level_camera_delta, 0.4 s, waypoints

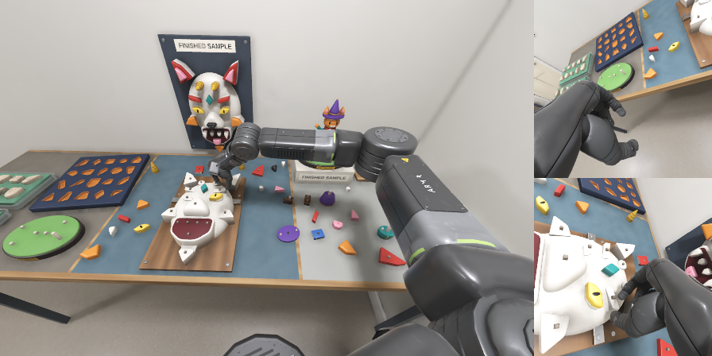R -139 447 452, 0 100 1, -84 0 55, 9, tips 15 29 124, 15 64 125, 6 44 74, -10 39 64, -21 39 57. L -482 325 17, 0 100 0, 35 0 -94, 24, tips 15 -20 124, 15 -74 125, 6 -44 74, -10 -40 66, -21 -39 59. Base. Camera 550, 1 68 74, 100 -2 0

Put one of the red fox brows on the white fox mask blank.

R652501472499494500502t500499500i500501500m500500500r500501502l500500502 L499501499t500500500i500500500m500500501r500500499l501500500 B500500500
